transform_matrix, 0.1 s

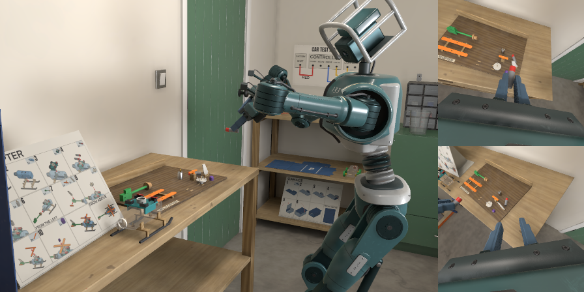R 463 -170 1104, 61 37 -70, 53 -85 1, 35. L 462 38 1083, 68 -19 -71, -25 -97 2, 13. Base. Camera 218 1703 1423, 17 -96 -24, -98 -18 2
right matrix: 0.593 0.528 0.608 0.463 0.377 -0.849 0.371 -0.170 0.712 0.009 -0.702 1.104; gripper: 0.035
left matrix: 0.688 -0.247 0.683 0.462 -0.163 -0.969 -0.186 0.038 0.707 0.017 -0.707 1.083; gripper: 0.013
base: 0.000 0.000 0.000

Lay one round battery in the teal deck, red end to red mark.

right matrix: 0.592 0.530 0.608 0.463 0.378 -0.848 0.371 -0.170 0.712 0.010 -0.702 1.105
left matrix: 0.683 -0.281 0.674 0.458 -0.187 -0.960 -0.210 0.042 0.706 0.017 -0.708 1.095; gripper: 0.008
